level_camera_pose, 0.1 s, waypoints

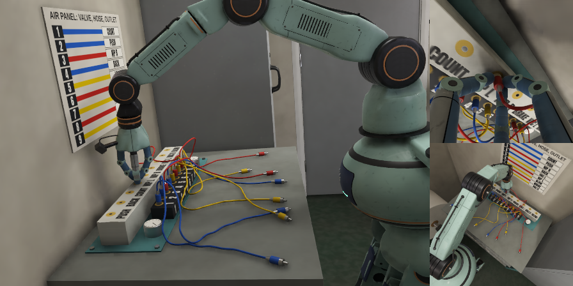R -249 340 991, -7 99 15, -20 -17 97, 10, tips 0 -20 145, 7 6 145, -7 5 144. Base. Camera 1271, -3 26 96, 99 11 0
R438585498493599515480483597010t500500500i500500500m500500500 B500500500

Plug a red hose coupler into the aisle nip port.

R438584498493598516480483596011t500501500i501499499 B499500500
